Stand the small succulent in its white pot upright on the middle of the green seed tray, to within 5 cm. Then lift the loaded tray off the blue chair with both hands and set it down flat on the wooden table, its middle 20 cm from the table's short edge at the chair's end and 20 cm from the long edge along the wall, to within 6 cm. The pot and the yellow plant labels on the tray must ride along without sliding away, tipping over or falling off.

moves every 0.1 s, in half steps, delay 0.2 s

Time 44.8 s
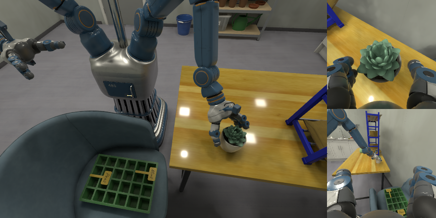C552 R400559353595507469469502405115t500428616i515570617m485570617e349503427 L552616316540566437415500447103t500563617i515437618m485437618e517516394

L503506495t500491499i500510499m500510499
Lt500490499i500511499m500511499
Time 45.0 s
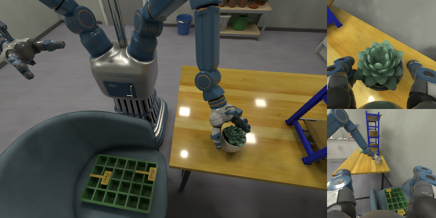C552 R400559353595507469469502405115t500428616i515570617m485570617e349503427 L553618315540566437415500447099t500561617i515440618m485440618e518518392

Lt500489500i500512500m500512500
Lt500489500i500512500m500512500
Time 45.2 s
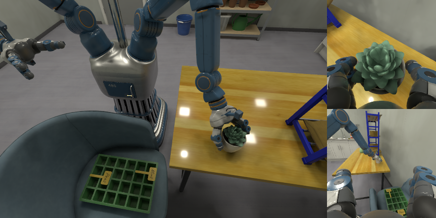C552 R400559353595507469469502405115t500428616i515570617m485570617e349503427 L553619314540566436415500447088t500556616i515446617m485446617e519519391

Lt500488500i500500501m500505500
Lt500494500i500504500m500504500
